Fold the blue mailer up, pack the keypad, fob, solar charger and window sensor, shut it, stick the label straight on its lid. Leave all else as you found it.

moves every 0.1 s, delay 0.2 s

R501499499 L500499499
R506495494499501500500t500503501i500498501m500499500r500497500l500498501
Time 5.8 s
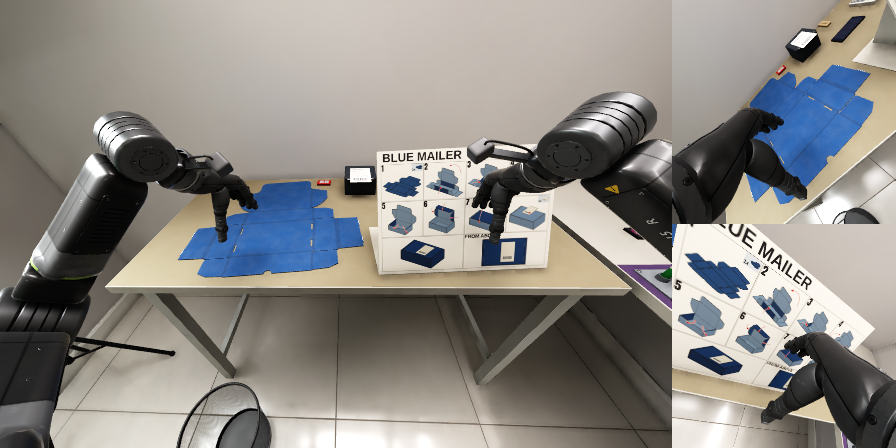C538 R576570344500600500524500597096t515488623i521606624m504606625r487607622l472604602e615559266 L446571352500600500476500403096t515512623i521394624m504394625r487393622l472396602e390572294 E514528

R514489485497501501500t500512503i500494502m500496500r500494500l500496502
R520485480496502502500t500505501i500496501m500495500r500495500l500497502
R522484479496502501500t500503501i500497501m500498500r500495500l500497502 L501498498
R522485479496502501500t500511502i500493501m500496500
R522485479496502501500t500501499i500503499m500497500l501500500e512487484
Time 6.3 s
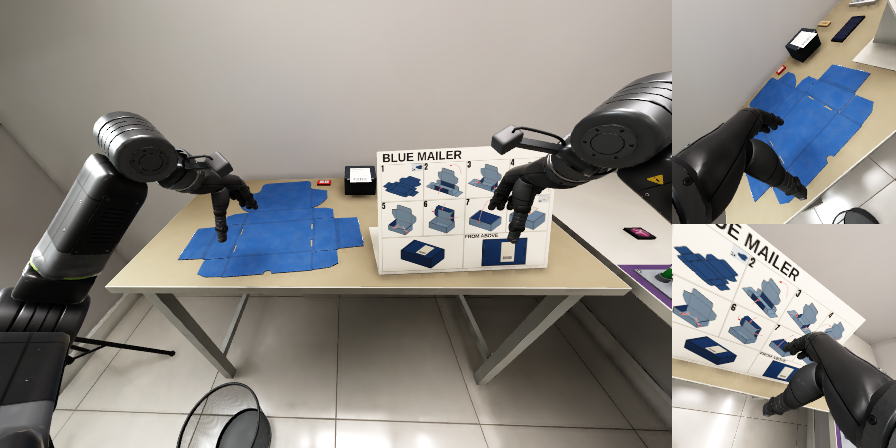C538 R582566338498600496526505596090t515496625i521600626m504602625r488601622l472601604e618557263 L445571352500600500476500403096t515512623i521394624m504394625r487393622l472396602e390572294 E514528

R522485479496502501500t500500499i500500499m500495500r500497500l500497501e512484483
R521485479496502501500t500496498i500500499m500495500r500496500l500496502e512482481
R521485481496502502500t500502499m500495500r500495500l500498501e510481482
R521484485496502502500t500504500i500497500m500495500r500496500l500499501e507481485
R522485488495502501500t500505500i500496500m500495500r500495500l500497501e505486488
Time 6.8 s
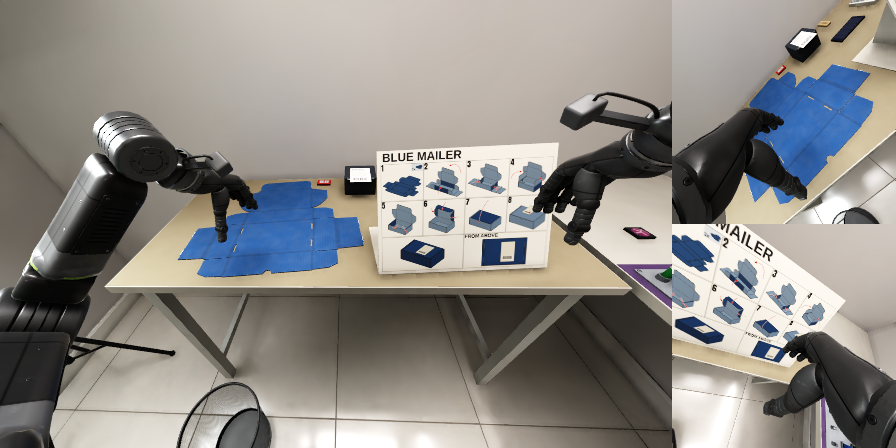C538 R593558327496599488529512595084t515498624i521597626m504596625r488596622l472597606e624550254 L446571352500600500476500403096t515512623i521394624m504394625r487393622l472396602e389572294 E514528

R522485488495502501500t500504500i500496500m500495500r500496500l500496502e503487491
R522485488496502501500t500505500i500497500m500495500r500495500l500498501e503486490
R522484488496502501500t500505500i500496500m500495500r500496500l500495502e503484488
R521485487496502501500t500505500m500495500r500495500l500494502e502485490
R521484487496502501500t500504500i500497500l500496501e502485490
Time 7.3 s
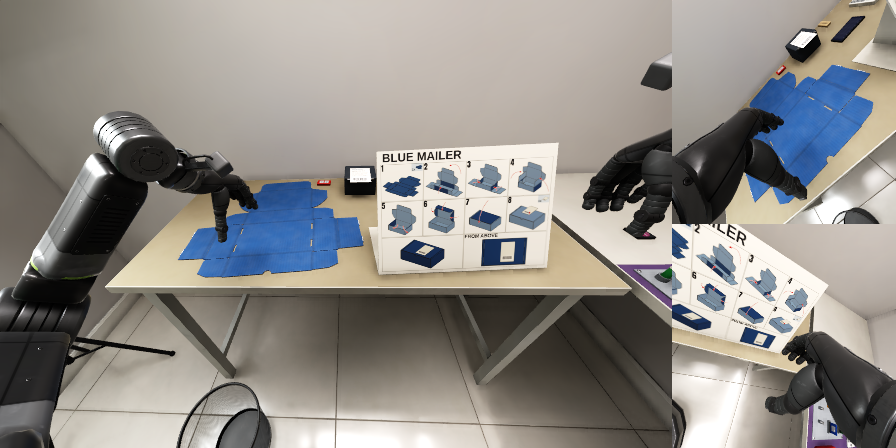C538 R605551320493598481532521592071t515505624i521592626m504589625r488589622l472593608e627541247 L446571352500600500476500403096t515512623i521394624m504394625r487393622l472396602e389572294 E514528

R516488491497502501500i500497500l501497500e501490493
R507494496i500497500m500499500e499495496
Ri500497500l500499500e500499500
Rt500503500i500500499m500499500
Rt500508500i500498500m500498500
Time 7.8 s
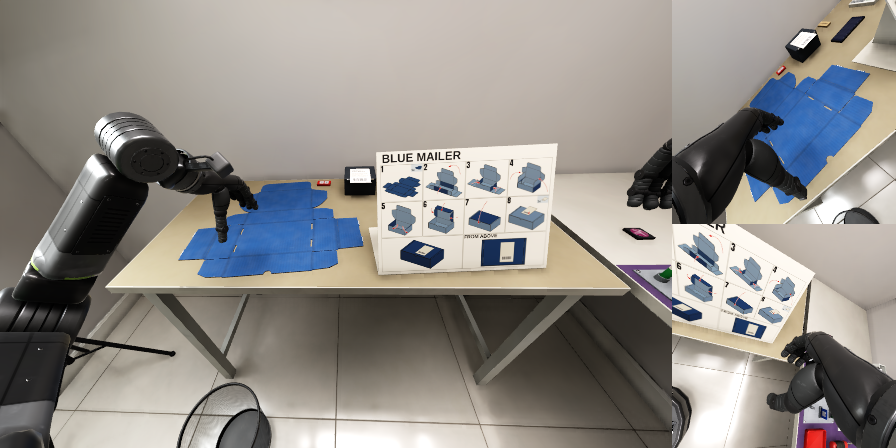C538 R612546316490597476535526590061t515509624i521587626m504584625r488585622l473587609e628535243 L446571352500600500476500403096t515512623i521394624m504394625r487393622l472396602e389572294 E514528

R500494498t500501500i500501500m500499500 L500495498
R499486497501500500500t500498500i500498500m500501500e498494502 L500486498501500500500e503492500
R499477496m500501500e496487502 L500476498e505484498
R499473497e494480502 L499472497e506478497
R500476499e494479502 L499476498e505480497
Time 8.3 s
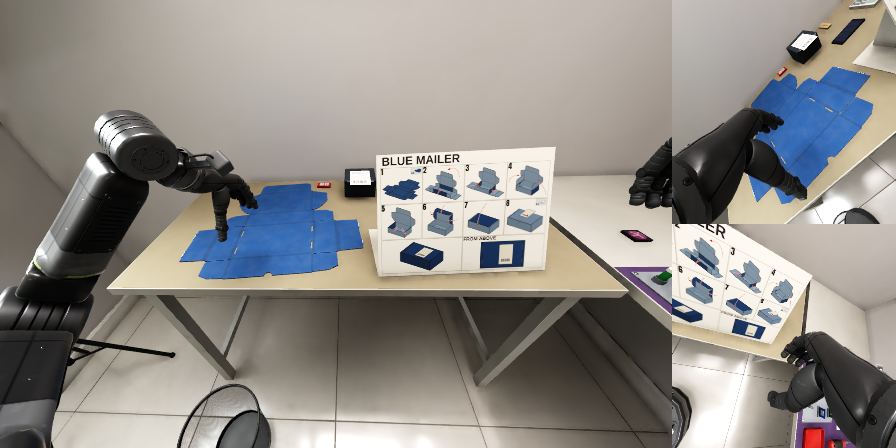C538 R612545316490597476535526590057t515512624i521586625m504583625r488585622l472587609e628536243 L446570353500600500476500403096t515512623i521394624m504394625r487393622l472396602e390572295 E514528

R500480501t500499500e494480502 L500480501e505482498
R500487502e496484500 L501488502e504486496
R501496502 L501496501499500500500e503494497
R500501500 Le502500499
R500501499499500500500 L500500499
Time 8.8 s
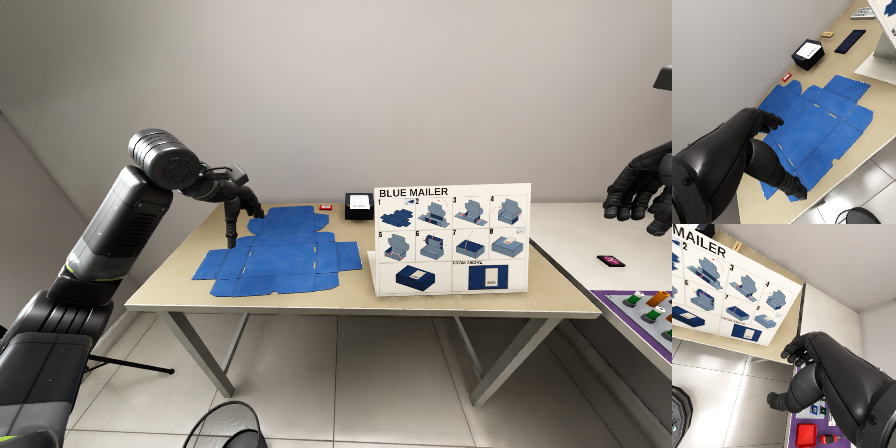C534 R615548325490597476535526590059t515510624i521584625m504584625r488585622l472587609e627541252 L448573362500600500476500403096t515512623i521394624m504394625r487393622l472396602e395577303 E514528

hold
hold
B501500501
B505503509
B514509524
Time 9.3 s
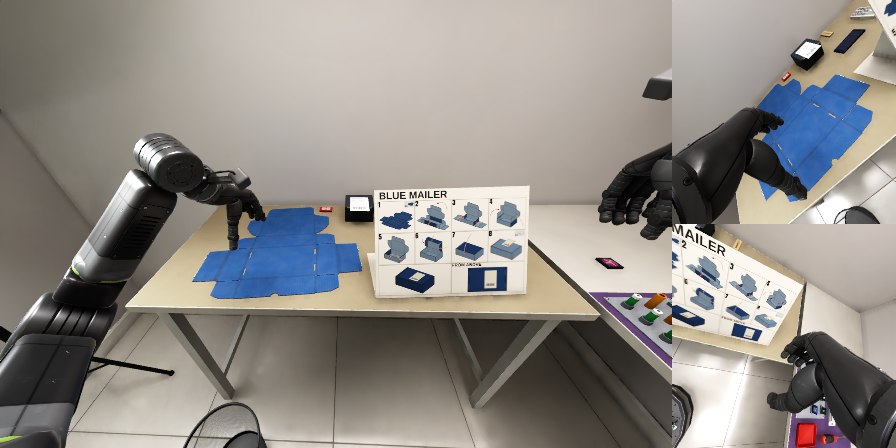C534 R615549325490596475535526590059t515510624i521584625m504584625r488585622l472587609e627540252 L448574362500600500476500403096t515512623i521394624m504394625r487393622l472396602e396577302 E514528

B524515540
B532520553
B537525563
B539527567
B538525565
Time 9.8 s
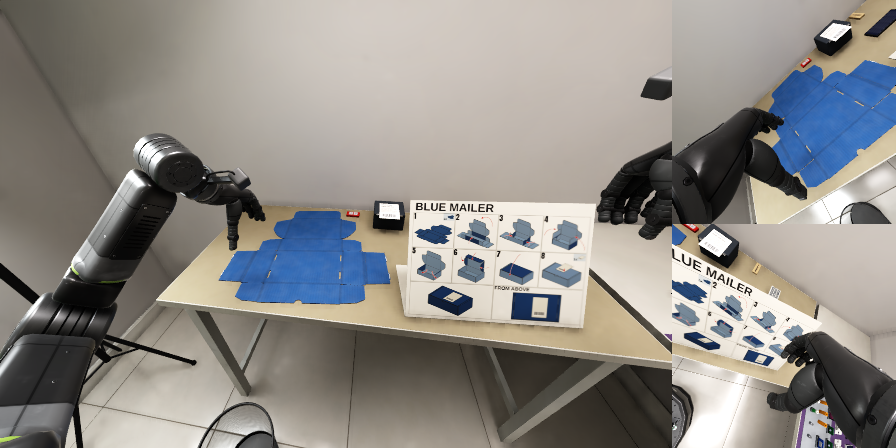C534 R614549325490597476535526590059t515510624i521584625m504584625r488585622l472587609e628540248 L448574362500600500476500403096t515512623i521394624m504394625r487393622l472396602e398577303 E514528

B535522558
B529519548
R501498496501500500500 B520513535
B510506518
hold
